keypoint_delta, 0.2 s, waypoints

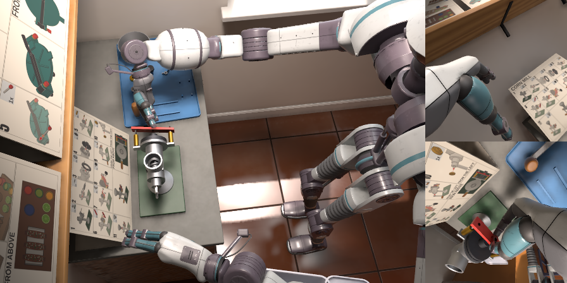R -199 1191 652, 38 9 -92, -4 100 8, 5, tips 21 42 153, 23 77 154, 9 56 78. L -142 1009 203, -62 77 17, 74 64 -20, 119, tips 21 14 152, 30 -130 154, 6 -130 154. Base. Camera 2225, 0 90 44, 100 0 0

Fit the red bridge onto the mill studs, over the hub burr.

R495502502510501505510491503t502522492i504475491m500499501 L499499501502501500501503500t500500500i500500500m500500500 B500500500
